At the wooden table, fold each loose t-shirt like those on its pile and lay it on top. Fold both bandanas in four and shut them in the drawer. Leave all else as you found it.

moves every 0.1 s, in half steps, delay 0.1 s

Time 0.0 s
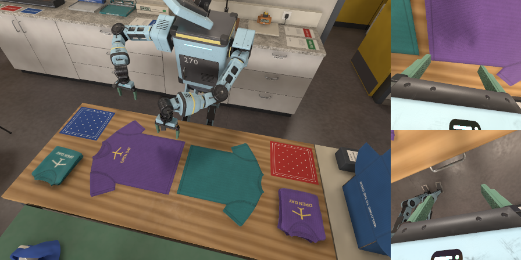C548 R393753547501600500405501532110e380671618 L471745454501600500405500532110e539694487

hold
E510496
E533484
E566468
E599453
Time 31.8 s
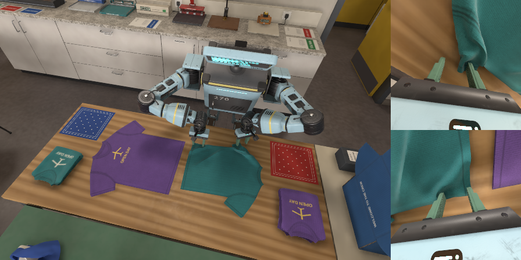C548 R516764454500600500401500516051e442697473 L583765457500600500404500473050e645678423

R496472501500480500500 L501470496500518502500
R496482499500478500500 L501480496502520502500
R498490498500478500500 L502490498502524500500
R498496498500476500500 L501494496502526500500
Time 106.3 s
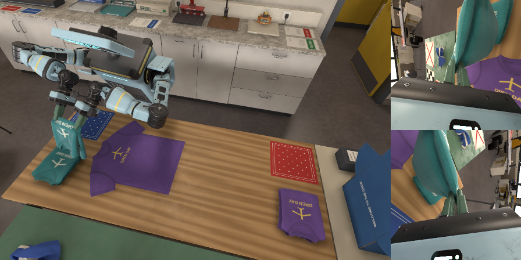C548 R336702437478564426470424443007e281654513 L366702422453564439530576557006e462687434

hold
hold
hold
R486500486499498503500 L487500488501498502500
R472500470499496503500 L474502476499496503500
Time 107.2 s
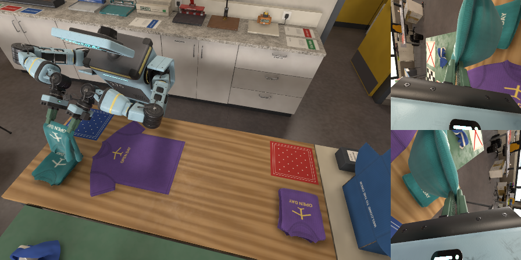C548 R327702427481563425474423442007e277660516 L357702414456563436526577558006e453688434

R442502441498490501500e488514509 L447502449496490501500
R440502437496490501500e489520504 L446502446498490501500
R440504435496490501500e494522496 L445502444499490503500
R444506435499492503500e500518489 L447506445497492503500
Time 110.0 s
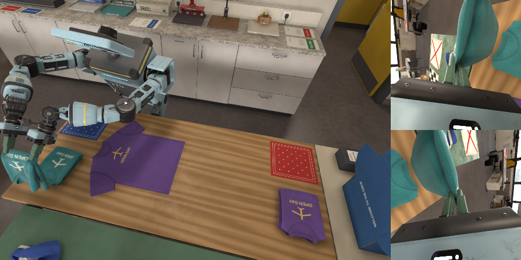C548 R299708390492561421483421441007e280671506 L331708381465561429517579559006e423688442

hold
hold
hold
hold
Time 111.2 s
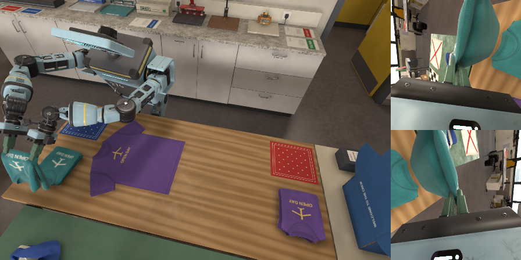C548 R299709390492561421483421441007e279671507 L331709381465561429517579559006e423689442

R505516519e492494512 L505518519
R506518521e490494514 L508518522
R507518525e487504516 L509518524e519506493
R509516529 L509518529
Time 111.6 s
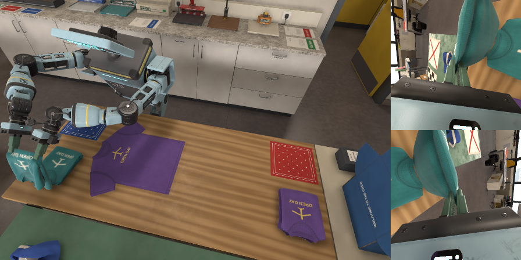C548 R301713395492561421483421441007e277671510 L332713386465561429517579559006e427691441

R507518531 L508516533
R509522535 L511522534
R509522535499500503500 L511520534498498501500
R511524534 L511524534
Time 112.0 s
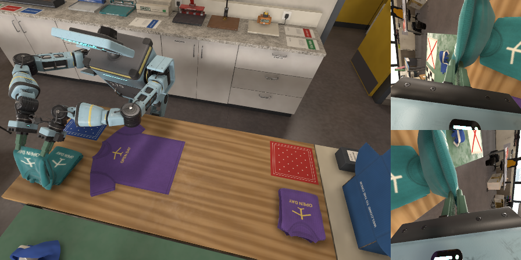C548 R303717402492560421483421441007e273673515 L334718393465561429517579559006e430694439

R511528536498500501500 L511526534496500501500
R510528537496500501500 L511528536
R510530537496500501500 L511530536496500501500
R511532534496498501500 L511532534
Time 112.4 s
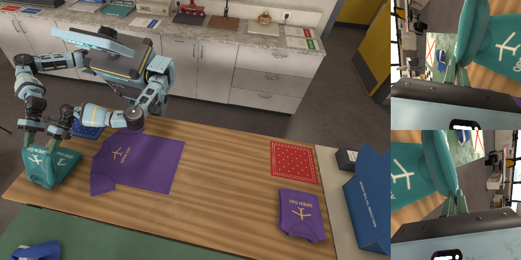C548 R305723410491559420484419443007e269677519 L337723401464559427516580557006e433699439

R510530533496498501500 L510530533496498501500
R505518519 L506520521
R500506506
hold
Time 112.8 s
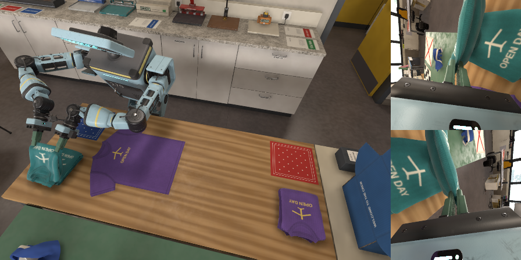C548 R307728416491557418484418445007e267681522 L338729407464557426516582555006e434702439

hold
hold
hold
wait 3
R503516514498500501500e499506503 L505516513498500501500
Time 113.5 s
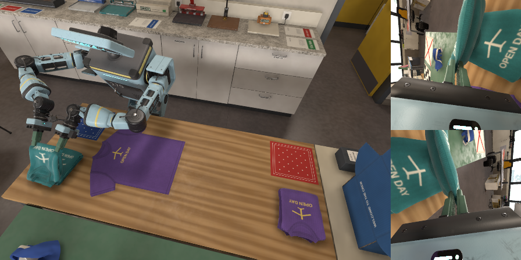C548 R307729416492557418484418444007e267681522 L338729407465557426516582555006e434702439

R509532529494500502500e493516511 L508532527496500501500
R508538533494500502500e489528517 L510538533494500502500
R507536531494500502500e489530517 L510534533494500502500
R507536531494500502500 L509536531496500501500e505520502
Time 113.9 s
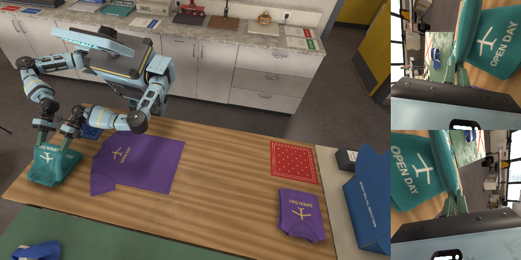C548 R308736423491554416485416447007e265685525 L340736414464554424515584553006e435707439

R509536529 L508534527496498501500e501516504
R507536525496500501500 L507536525494498502500
R506536523494500502500 L507538525494500502500
R506534521494500502500 L506536521496500501500
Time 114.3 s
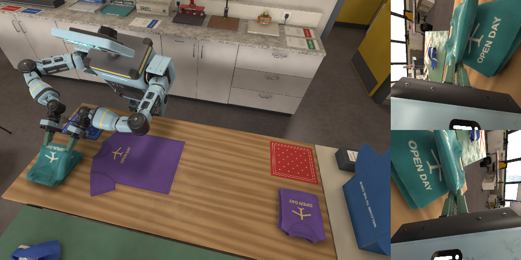C548 R310744428490551415486414450007e264692528 L342744420463551422514586550006e436711441

R505534519496500501500 L505534519496500501500
R504532518496500501500 L504530518496500501500
R504530518496500501500 L506530517496500501500
R504528516496500501500 L506528515496500501500
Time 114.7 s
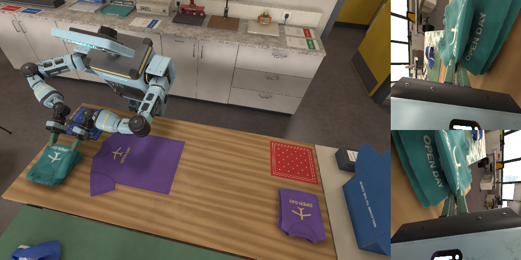C548 R311751433490549413486413453007e264698529 L343751424463549421513587547006e436716442

R505526513496500501500 L505526513496498501500
R504522511496500501500 L504522511496498501500
R503518509496500501500 L503518509e499506503
R502512506 L503512507
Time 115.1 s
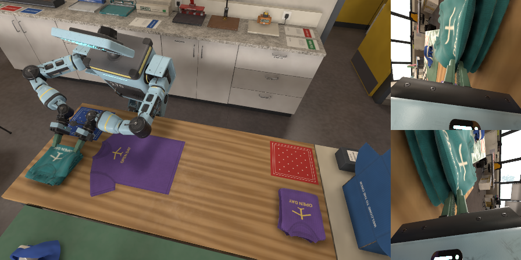C548 R312756435490547412487412455007e264702530 L344756426463547420513588545006e435719443

hold
hold
hold
R500502504 L501500502
R500502506 L502500506
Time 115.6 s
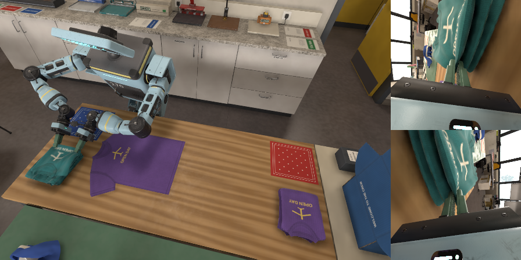C548 R312757436490546412487412455007e264702531 L344757427463547420513588545006e435719443

R501502508 L503500507
R503502507 L502500506
L501500504
hold
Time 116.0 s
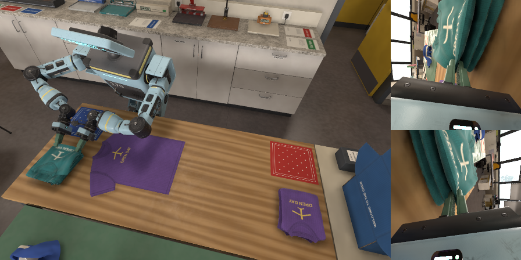C548 R313757437489546412487412455007e264703531 L344757428463547420513588545006e435720444

L500500500
hold
R500500500500500500518 L500500500500500500518
L500498500
R501500502
R499504503 L500502500
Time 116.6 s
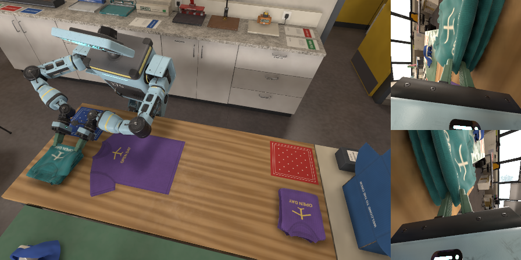C548 R313756437489546412487411456024e264702531 L344756428463546420513588545024e435719444

R500502504 L501500502500500500500
R504502516e497494503 L505500513
R509502529 L508500527
R509502537 L511500536
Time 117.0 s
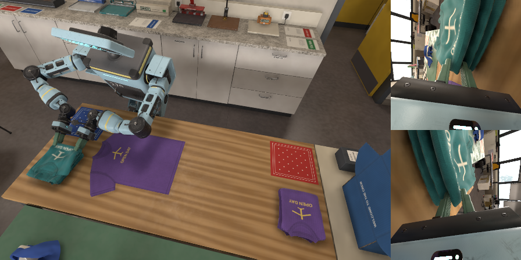C548 R313756439489546412487411456024e263702532 L345756430463546420512588545024e435720444

R510498539504500499500 L510498539504500499500
R508492533510500498500 L507490531507500497500
R506484523516500496500 L506480521513500495500e499486496
R504476511517500494500 L505476513518502496500e502480493
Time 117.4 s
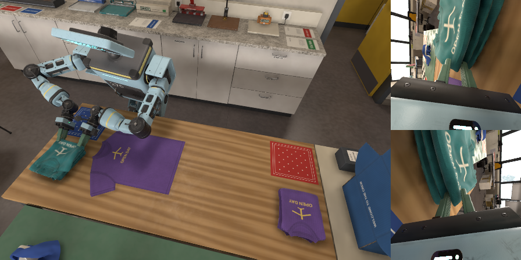C548 R315754446490550414486414451025e262699536 L347754437463550422514586549024e435720444

R502472506521500494500 L503472507519500495500
R501472504521500494500 L501474504521500494500
R501472504521500494500 L500472504521500494500
R501476504519500495500 L501474504519500493500
